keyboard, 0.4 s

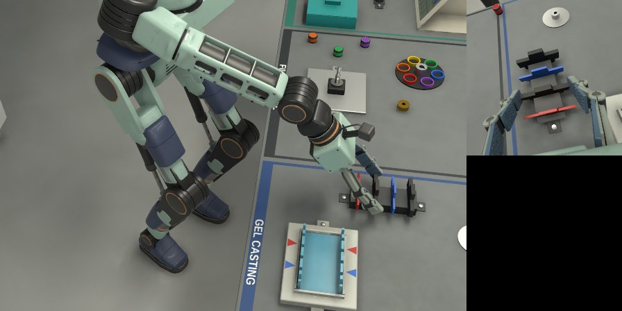R 288 1006 844, 61 79 -9, -15 0 -99, 87. Base. Camera 1850, 0 73 68, 100 0 0

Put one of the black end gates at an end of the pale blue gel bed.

> r15 x6
